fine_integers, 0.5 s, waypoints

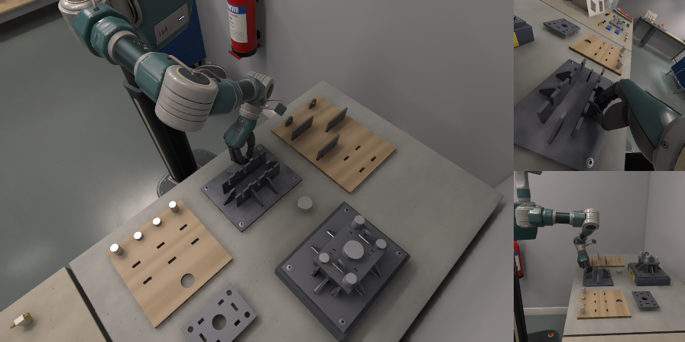R 416 -105 895, 23 -13 -97, -25 -97 7, 0, tips 16 37 124, 24 53 125, 8 52 125, -10 42 56, -22 42 51. Base. Camera 730 -512 1641, -30 44 -84, 85 53 -2
41577,-10488,89492,29956,-3620,3671,48,1551,3731,12391,2396,5316,12509,763,5243,12546,-990,4212,5610,-2211,4177,5088,0,0,0

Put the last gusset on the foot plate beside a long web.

41554,-10649,88726,29960,-3642,3624,0,1800,5877,11528,2148,4345,12110,505,4094,11949,-1002,4187,5611,-2163,4134,5123,-6,-2,0
